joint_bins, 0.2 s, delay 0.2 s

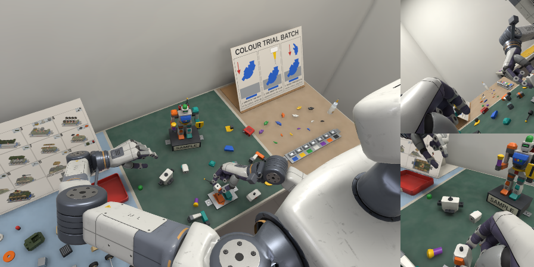R joints -12 13 -31 121 14 -54 31, 369 24 83, -5 54 -84, 98 19 6, 7, tips 15 32 124, 15 63 125, 7 46 62, -10 43 56, -22 42 51. L joints 71 38 -116 46 8 88 53, 543 206 152, -11 -69 -71, 12 70 -70, 25, tips 15 -19 124, 15 -74 126, 7 -44 74, -10 -40 66, -22 -39 60. Torso joints 805. Base. Camera 40 340 960, 51 -34 -79, -50 -87 5

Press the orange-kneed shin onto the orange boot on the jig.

124 130 129 120 128 141 139 0 128 128 128 128 128 128 128 128 128 128 128 128 128 128 128 128 127 128 127 128 128 128 65 128 128 128 128 128 128 128 128 128 128 128 128 128 128 128 128 128 128 128
